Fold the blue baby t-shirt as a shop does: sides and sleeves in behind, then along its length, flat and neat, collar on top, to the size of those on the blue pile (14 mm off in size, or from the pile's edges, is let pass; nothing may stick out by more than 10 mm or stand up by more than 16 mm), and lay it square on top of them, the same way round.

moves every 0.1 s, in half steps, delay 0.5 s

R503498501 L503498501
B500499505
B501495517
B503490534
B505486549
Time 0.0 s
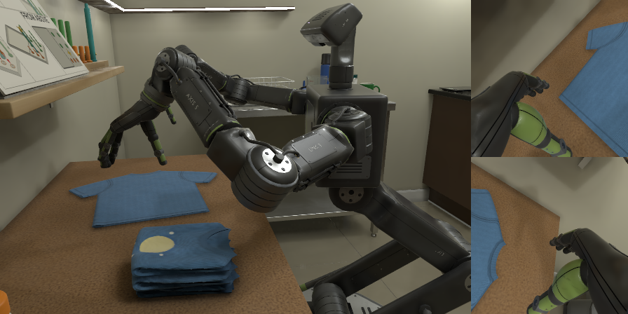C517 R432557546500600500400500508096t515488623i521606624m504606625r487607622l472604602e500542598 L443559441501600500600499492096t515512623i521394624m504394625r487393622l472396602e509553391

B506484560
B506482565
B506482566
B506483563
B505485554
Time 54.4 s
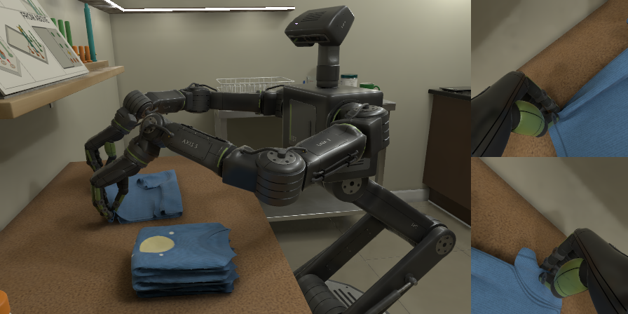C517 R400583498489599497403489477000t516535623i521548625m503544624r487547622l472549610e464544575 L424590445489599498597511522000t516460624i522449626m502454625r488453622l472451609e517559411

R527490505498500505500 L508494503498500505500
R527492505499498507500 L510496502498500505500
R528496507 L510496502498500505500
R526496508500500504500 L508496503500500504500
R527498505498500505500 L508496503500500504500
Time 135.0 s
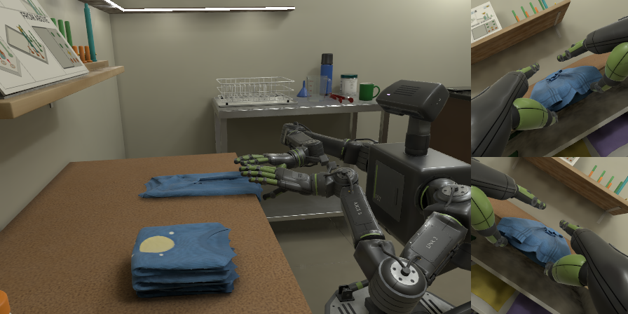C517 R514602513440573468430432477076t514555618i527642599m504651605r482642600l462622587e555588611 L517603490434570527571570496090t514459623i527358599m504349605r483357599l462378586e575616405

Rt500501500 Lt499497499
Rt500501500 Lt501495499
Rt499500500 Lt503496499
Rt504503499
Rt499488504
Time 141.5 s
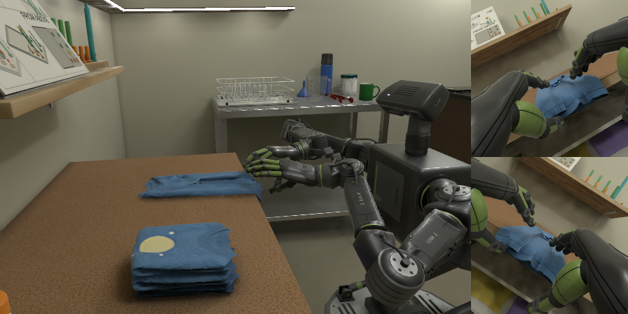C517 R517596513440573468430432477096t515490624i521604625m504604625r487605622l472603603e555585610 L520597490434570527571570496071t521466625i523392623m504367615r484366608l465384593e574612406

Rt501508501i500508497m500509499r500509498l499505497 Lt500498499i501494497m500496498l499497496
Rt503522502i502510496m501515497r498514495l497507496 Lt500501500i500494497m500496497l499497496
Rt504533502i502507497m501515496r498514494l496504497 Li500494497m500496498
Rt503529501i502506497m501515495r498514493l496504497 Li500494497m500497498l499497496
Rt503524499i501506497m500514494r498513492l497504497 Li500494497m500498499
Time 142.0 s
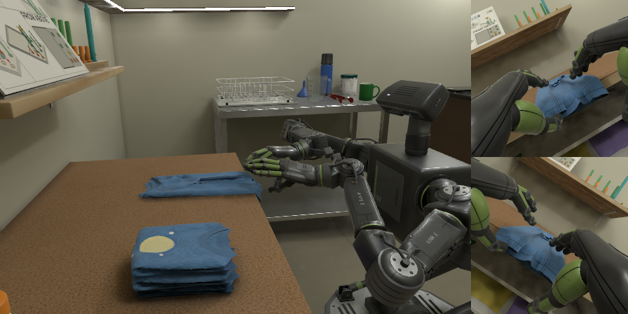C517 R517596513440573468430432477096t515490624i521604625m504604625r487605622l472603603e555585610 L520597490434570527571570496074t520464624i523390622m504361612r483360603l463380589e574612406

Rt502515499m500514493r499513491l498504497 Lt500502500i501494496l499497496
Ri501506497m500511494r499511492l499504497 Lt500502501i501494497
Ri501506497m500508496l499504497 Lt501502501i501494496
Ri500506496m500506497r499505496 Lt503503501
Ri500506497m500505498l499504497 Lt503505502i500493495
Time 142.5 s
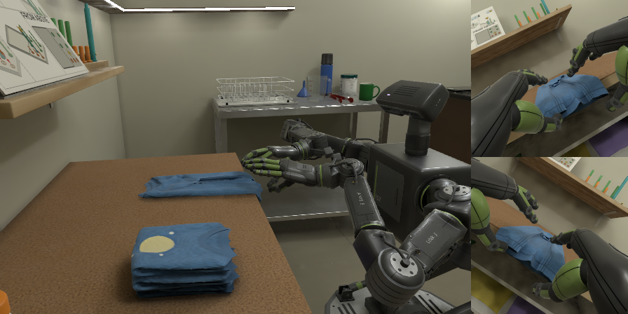C517 R517596513440573468430432477079t519524626i523612622m505624621r485624614l468608600e555585610 L520597490434570527571570496081t521464624i524383619m504354609r484360603l463379588e574612406

Rt500501499i500506496m500505497r500502498l499504496 Lt503506502i500493494
Rt500500499m500505497l499504496 Lt501508502i500493494
Rt499498500i501506495m500505497l499504496 Lt497508502i501493494
Ri501508494m500503498 Lt495506501i501493494
Ri501509493l498504496 Lt495503500l499498497
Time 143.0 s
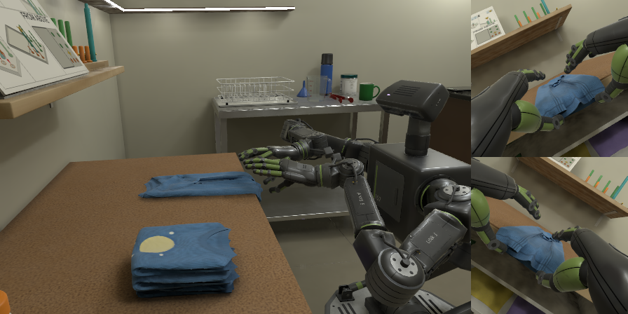C517 R517596513440573468430432477079t521536625i524619618m504640613r483638604l466613596e555585610 L520597490434570527571570496089t523468626i525375614m504353609r484360603l463378587e574612406

Rt500497501i501510492 Lt497500500
Rt501495502i501507494l498504496
Rt503493502
Rt503491502i500502498l499504496 Lt501498500
Rt500492501i500502498l499503496 Lt501497500
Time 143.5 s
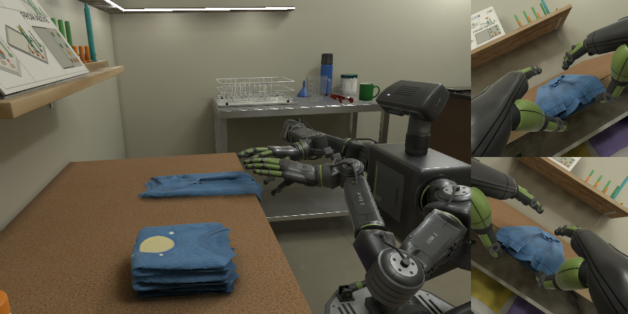C517 R517596513440573468430432477090t520534625i525630610m504647609r483639603l465616594e555585610 L520597490434570527571570496096t521479628i525363604m504353609r484360603l463378587e574612406

Rt497494501l499503496 Lt501497499
Rt496498500
Rl499503496
Rt499502500 Lt499502500
Rl499503496 Lt501504501
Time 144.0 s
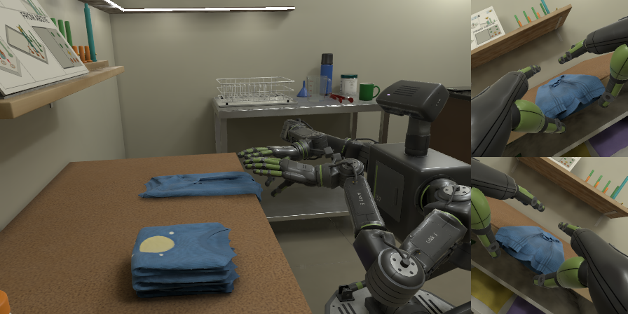C517 R517596513440573468430432477096t523524628i526639603m504647608r483639603l463621589e555585610 L520597490434570527571570496096t519478628i526362603m504353609r484360603l463378587e574612406

hold
Rt500501500 Lt500501500
Rt500501500 Lt499498500
hold
hold
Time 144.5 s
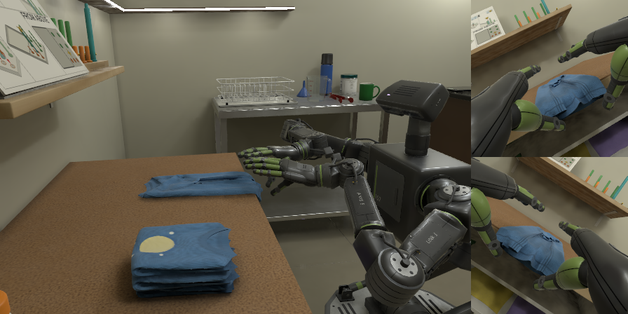C517 R517596513440573468430432477096t519522628i526640602m504647608r483639603l463622588e555585610 L520597490434570527571570496096t519477628i526362603m504353609r484360603l463378587e574612406

Lt500499499
Rt500501500 Lt500499499
hold
Lt499505501
Lt500511501
Lt501504500
Lt500505499
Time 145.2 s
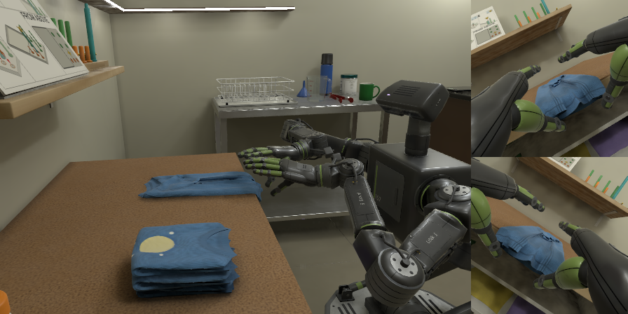C517 R517596513440573468430432477096t519523628i526640602m504647608r483639603l463622587e555585610 L520597490434570527571570496096t519476628i526362603m504353609r484360603l463378587e574612406

Lt500487499
Lt501483499
Lt502485499
Lt501493499
hold
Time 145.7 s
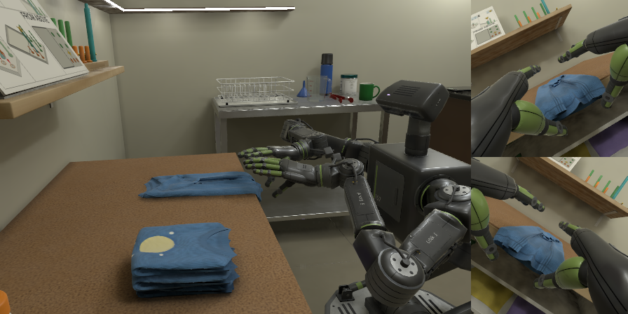C517 R517596513440573468430432477096t519524628i526640602m504647608r483639603l463622587e555585610 L520597490434570527571570496096t519483628i526362603m504353609r484360603l463378587e574612406

Lt501502501
Lt502504501
Lt499504501
Lt498501500
Rt500496500
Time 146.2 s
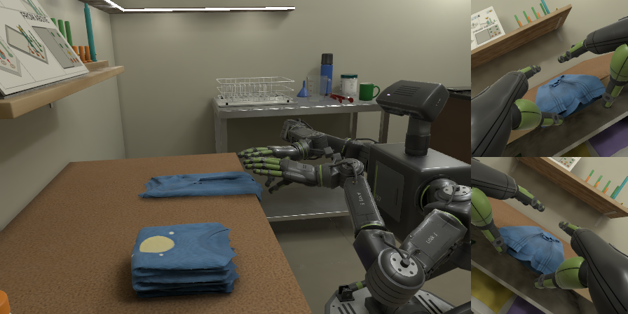C517 R517596513440573468430432477096t519524628i526640602m504647608r483639603l462623586e555585610 L520597490434570527571570496094t520466627i526362603m504353609r484360603l463378587e574612406

Rt501495499
hold
Rt500504500
Rt502510500
Lt500501500
Rt500507499
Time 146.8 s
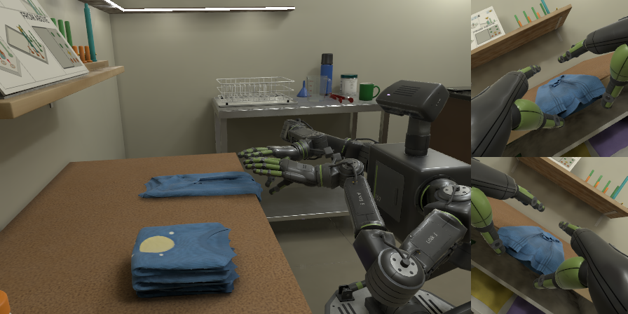C517 R517596513440573468430432477096t519521628i526640602m504647608r483639603l462623586e555585610 L520597490434570527571570496096t519469628i526362603m504353609r484360603l463377586e574612406

Rt499504499
Rl500501499
Rt501500500
Rt503498501
hold
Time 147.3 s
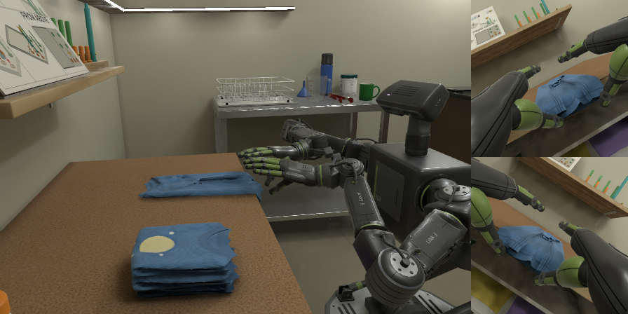C517 R517596513440573468430432477096t521529628i526640602m504647608r483639603l462623586e555585610 L520597490434570527571570496096t519470628i526362603m504353609r484360603l463377586e574612406

Rt499499501l500499501
Rt497501499i500498502m500496503r500496504l501498503 Li500503502m500504503r500504503l500501501
R507496501t493504497i495456524m500448517r504456519l509478519 L507496501t496497497i496547522m500552517r504545518l508522518
R517494503i495455523l510473521 L517494503i495549522l510527520
R517494503i497459514 L517494503i497541513
Rt499501499i499480503m500488500r501485501 Li499520502m500512500r501516501l503510505
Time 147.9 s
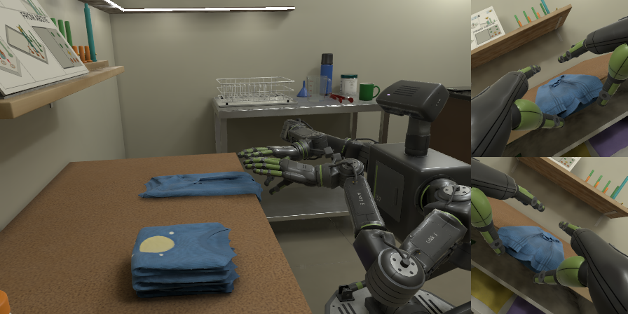C517 R517596513440573468430432477096t522529628i526640602m504647608r483639603l462624585e555585610 L520597490434570527571570496096t519470628i526362603m504353609r484360603l462377586e574612406

Ri500486501m499488500r500488500l501492503 L502498499i500512500m500511500r500513500l500513502
R500498500i500487500m499488500r500488500l500492503 Lt499514500i500512500m500512500r500513500l499512501
Ri500489500m500488500r500488500l500489502 Lt499525499i500512500m500512500r500512500l500513500
Ri500488500m500488500r500488500l500486501 Lt500515499i500512500m500512500r500512500l500512500
Ri500488500m500488500r500488500l500488500 Lt500494499i500512500m500512500r500512500l500513500
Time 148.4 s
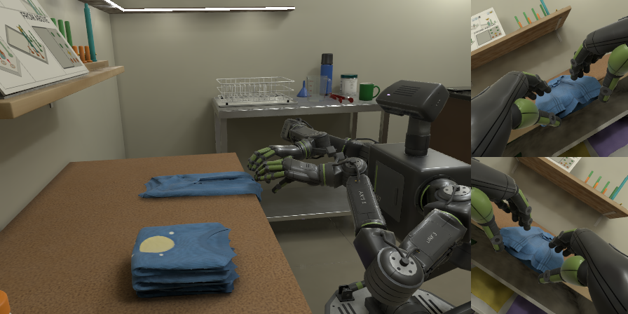C517 R519595513440573468430432477045t515534625i521592625m505596625r487596622l472597606e556584611 L523596491434570527571570496042t516465626i521412625m504404626r487405621l473406608e573611406

Rt501508499i500514500m500513500r500514500l502506499 Lt500490500i500508500m500512500r500512500l500512500
Ri499515501m500515502r501514501l502513497 Lt500489500i500506500m500513500r500512500l500505500
Ri500515500m501515501r500515500l500513497 Lt500498500i500502500m500503500r500507500l500504500
Ri501515499m501515500r499515499l496512496 Lt501488497i500508498m500502499r500504500l500503500
Ri502515498m500515499r498515498l495511496 Lt500495500i500501500m500505500
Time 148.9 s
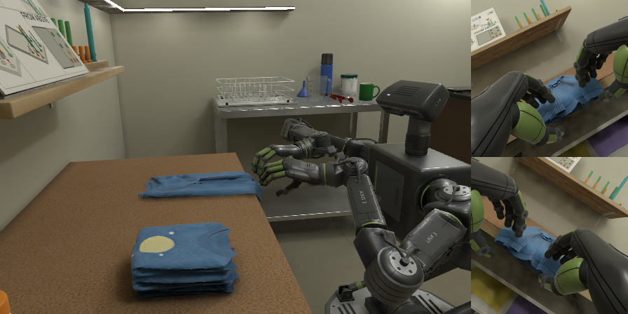C517 R519595513440573468430432477026t515533625i521572626m504577625r487576622l472580610e556584611 L523596491434570527571570496042t515484625i521431625m504422626r487425621l472426609e573611406

Ri501515497m500515498r499515497l496511495 Lm500505500
Ri501515496m500515497r499514496l497511494 Lt499500501m500505500
Ri501514495m500515496r499514495l497511494 Lt501489497i499505499m500502499
Ri501514494m500515495r499514494l497510493 Lt500499500i499500500m500501500
Ri501514493m500515494r499514493l497508493 Li500499500
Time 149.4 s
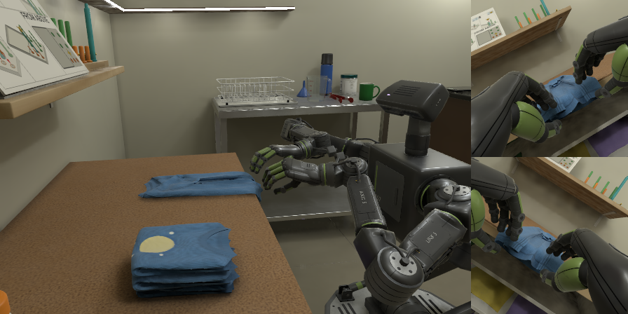C517 R519595513440573468430432477039t516541624i521593626m505598627r487597622l471595606e556584611 L523596491434570527571570496015t516468624i521442625m504434625r487438621l472437609e573611406

Ri501513493m500512495r499511495l498506495
Ri501513492m500509496r499508496l497508492
Ri501510493m500506497r499506497 Lt500501500
Rm500505497r499505497l499503496 Lt501493499i500493499m500492499r500492500l501488500
Rm500504498r500505497l499503496 Li499491501m500492500r501489501l501488501
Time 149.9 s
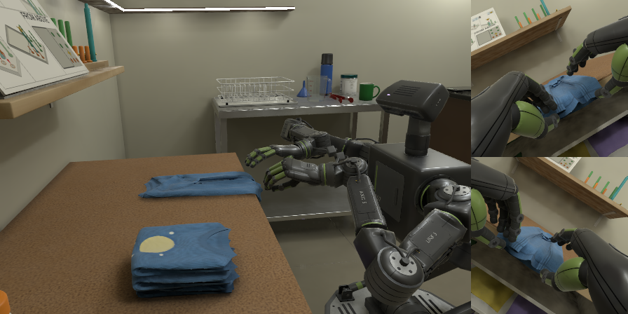C517 R519595513440573468430432477062t516541624i523616619m504622621r485620615l466612596e556584611 L523596491434570527571570496007t516463624i520442625m504439625r487439621l472437609e573611406

Rt500501500m500503499r500504497 Li499485502m500485504r501486503l501487500
Rt500501499m500503499 Li500485502m501485503r500486502l502487499
Rt500499500m500502499l499503496 Li501485501m501485503r499485501l500487498
Rt500497501 Li502485500m500485501r499485500l498488498
Rm500501500l499503496 Li501485499m500485501r499485499l497488497
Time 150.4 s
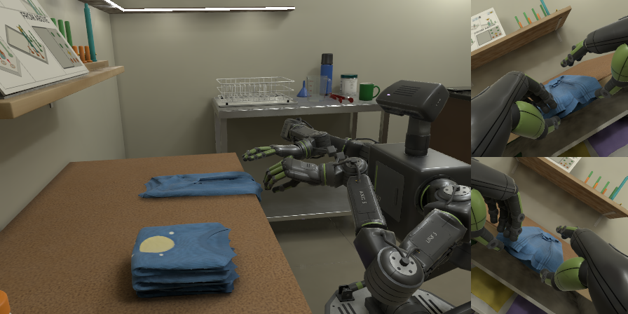C517 R519595513440573468430432477077t516541624i524632609m504635615r484632608l463619590e556584611 L523596491434570527571570496012t516463624i521436625m504435625r487435622l473431609e573611406

Rt499497501l499503496 Li501485498m500485500r499485498l497488496
Rt499495501 Li501485497m500484499r499485497l497488495
Rt500494502l499503496 Li501485496m500484497r499485496l497489495
Rt501493502l499503496 Li501486495m500484496r499485495l497489494
Rt500493502l499503496 Li501487494m500485495r499486495l497491494
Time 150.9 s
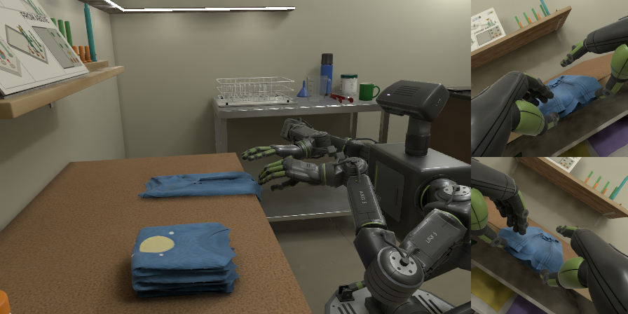C517 R519595513440573468430432477080t516540624i525632609m504639614r484636606l463620589e556584611 L523596491434570527571570496029t516459623i521415627m505415629r487413624l473412608e573611406

Rt497493501l499503496 Li501488494m500485494r499486494
R502500499t497495501 L502500499498500501500i501488493m500485493r499486493l498495495
R502508499503498501500 L502508499496500502500t500499500i501488492m500486492r499487492l498494494
R500514500505496502500t500499500 L500514500492500502500i501489492m500489494r499490494l498493493
R498516501505496502500t501502500i500501499 L500518500490500502500i501492494m500492496r499493495l498493493
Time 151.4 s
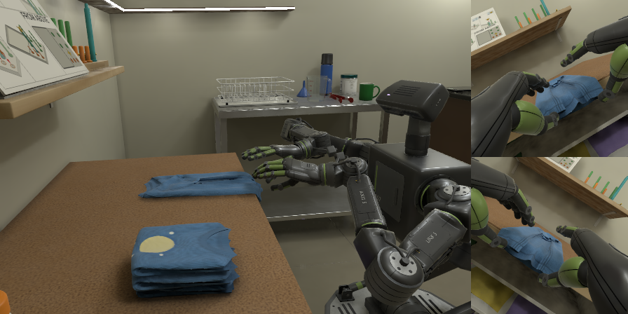C517 R519595513440573468430432477088t516533626i525632609m504640614r484636606l463621588e556584611 L523596491434570527571570496054t516459623i523391622m504389627r486389619l468393601e573611406

R498518501505496502500 L498520501490500502500
R498518501505494502500i500502498 L498520501488500503500m500497498l499497497
R496518500506494504500 L496518500488500503500t500498499
R491516500504496505500t500501500 L494516501490500502500t500499499
R488512499504498503500 L491514500490498502500t500501500
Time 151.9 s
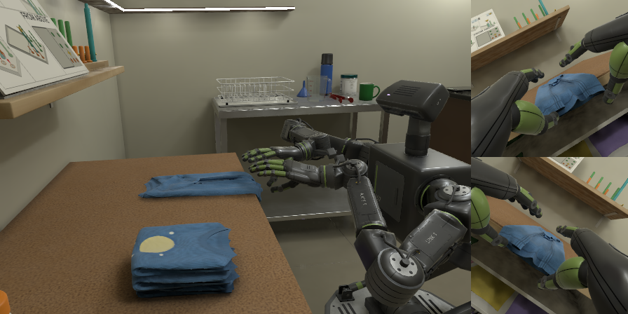C517 R519598513440573468431432474095t513526628i525632609m504640614r484636606l463622586e556585611 L523598490433570524571570493076t516458623i524370610m504365616r484366608l464382591e574612406

R487510500504498503500 L487512502490498502500
R484510499504498505500t500502499 L484510499492500502500t502502501
R484508499504498503500 L484508499494500501500t502502501
R488506499503498501500t500500499 L486504498494498501500t502502501
Rt499497500 Lt501503501
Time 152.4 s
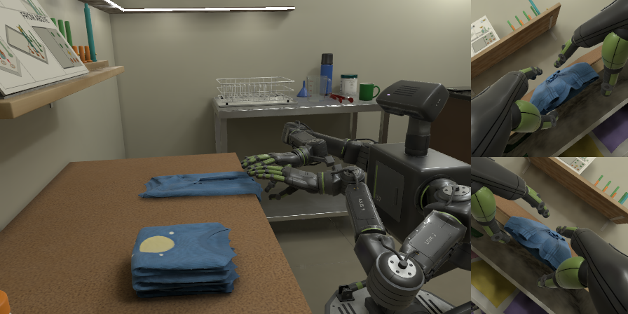C517 R517603513439573469434432468093t514528628i524631609m504640614r484636606l463623586e556589613 L521604490431570517569571486078t516457623i525367608m504361613r483364606l463378587e574614406

R500498500t499496501 Lt501504501
L502498499t501505501
Rt500499500 Lt501506502
Rt501502500 Lt500506502
Lt499507502
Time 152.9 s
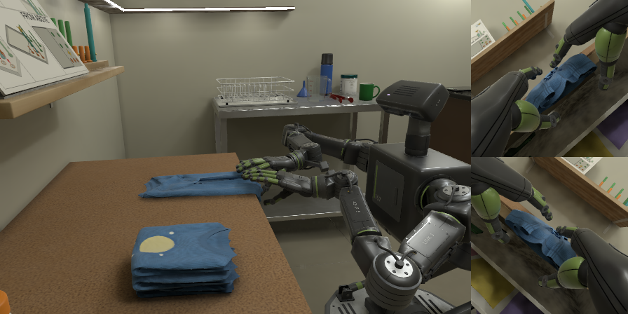C517 R513605513438573471436432465091t514529627i524631609m504640614r484636606l462623586e556590613 L517606490430571511568571481082t518461624i525367608m504361613r483364606l463378587e573614407

Rt500501500 Lt496506501
R502496499t500501500 Lt494504500
Rl500501499
hold
hold
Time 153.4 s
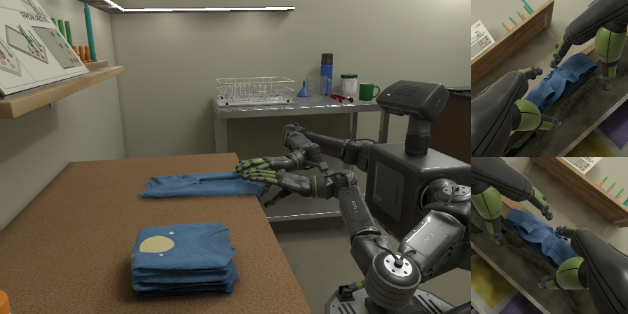C517 R513605513438573471436432465094t513527628i524632609m504640614r484636606l462623586e556590613 L517606490430570511568571481090t519469627i525367608m504361613r483364606l463378587e573614407

Rt500501500 Lt503482497l499499498
Rl500499501
Lt504484497
Rt500502499l500499501 Lt504493498
Rl500499501 Lt504498499
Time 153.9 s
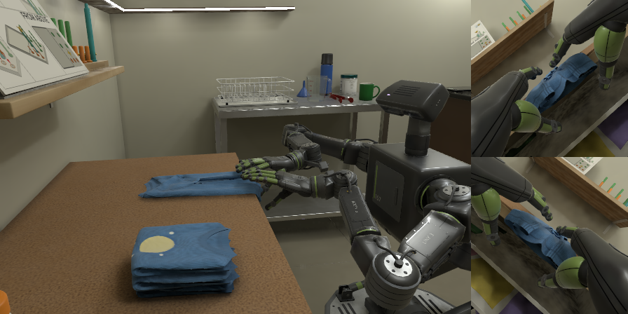C517 R513605513438573471436432465092t513528628i524632609m504640614r484636606l462624585e556590613 L517606490430570511568571482095t513474627i525367608m504361613r483364606l463378587e573614407

Rt500500499 Lt503501500
Rt500497501 Lt502502501
Rt500496501
Lt497499499
Rt500502500 Lt498493496
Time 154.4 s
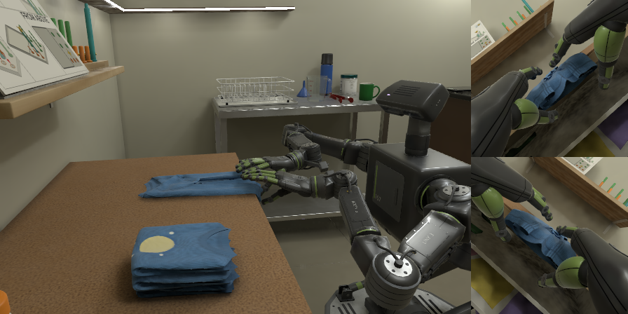C517 R513605513438573471436432465091t513530627i524632609m504640614r484636606l462623586e556590613 L517606490430570511568571482076t517455624i525367608m504361613r483364606l462377585e573614407

Lt499490495
Rt500502499 Lt497491495
Rt501495499l499501498 Lt495493496
Rt501495499 Lt496494496
Rt499490500 Lt499495496
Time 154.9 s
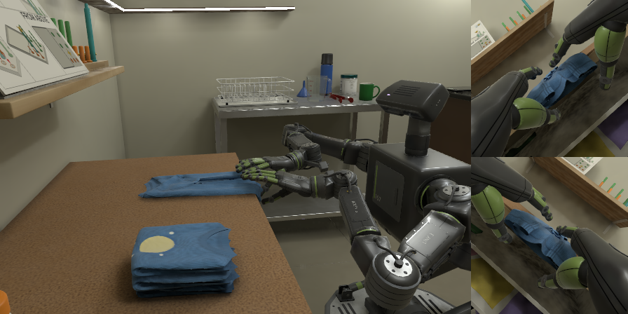C517 R513605513438573471436432465094t513527628i524632609m504640614r484636606l463622587e556590613 L517606490430570511568571482076t518455624i525367608m504361613r483364606l462377585e573614407

Rt501505501l500501499 Lt501496497
Rt505519498 Lt501496497
Rt503522496 Lt501496497
Rt502518495 Lt501497498
Rt500510496 Lt500499499
